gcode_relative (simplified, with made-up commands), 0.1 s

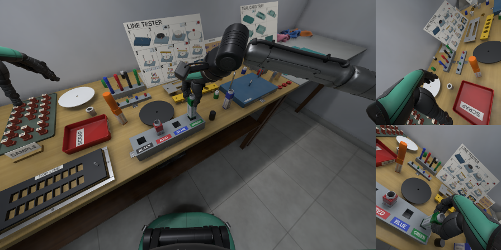R 510 -29 133, -1 0 -100, 86 51 -1, 21, tips 15 29 124, 24 65 125, 6 65 125, -10 42 56, -22 42 51. L 489 421 206, 0 0 -100, -98 19 0, 96, tips 15 12 123, 21 -106 124, 4 -106 125, -13 -107 122, -28 -104 102. Base. Camera 169 -2 424, 62 -2 -78, -3 -100 1

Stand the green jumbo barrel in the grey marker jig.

T1 G91 G1 X0.4 Y0.1 Z-2.6 A0.0 B-0.5 C0.5 S5.9
